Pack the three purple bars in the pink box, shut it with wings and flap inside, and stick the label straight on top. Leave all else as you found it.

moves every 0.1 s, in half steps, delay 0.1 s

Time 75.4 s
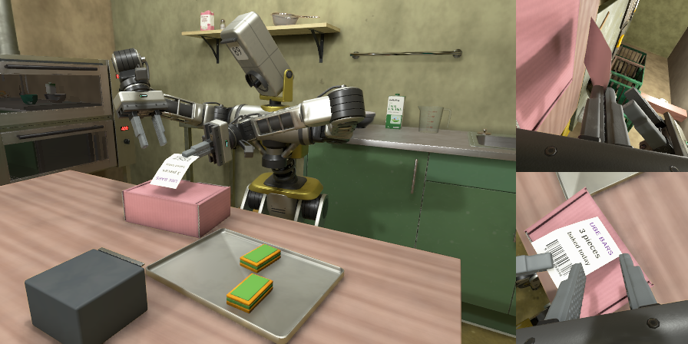C516 R439541449535587464428500431037e405520534 L455550457429523433490403477000e553517458

hold
hold
L500510500
R502502500 L500522500500498500500
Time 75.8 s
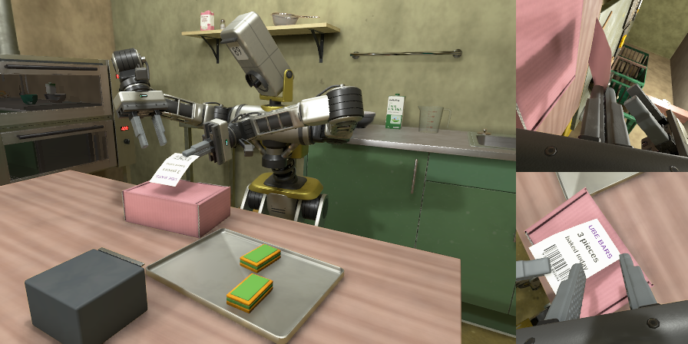C516 R439541449535587464428500431037e405520534 L454550458429524433489403476000e552517458

R507510496502500498500 L500536502
R515524493505500495500 L501542504
R529548485508500492500 L504546509e484518500
R541566483510500490500 L505544513e484518500
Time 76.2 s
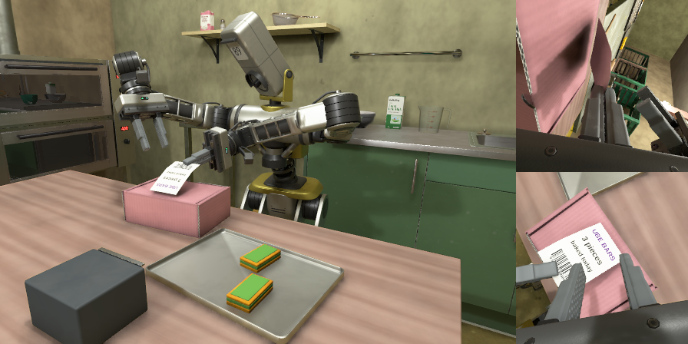C516 R440544448536587465428502431037e405521533 L455556459430524433490403476000e550522457

R541576483510500490500 L505536511
R533574484510500490500 L504526507
R523562491506500492500 L503514503
R511546495503500495500 L500506502
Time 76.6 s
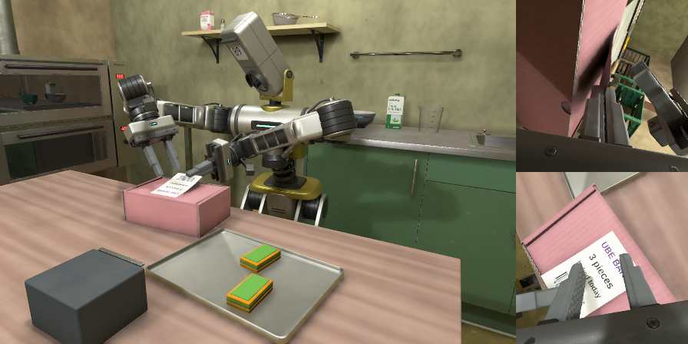C516 R449559445543586472428513431037e407528528 L456564461430524433490403476000e548525457

R504532499
R502522500
R500512500
hold
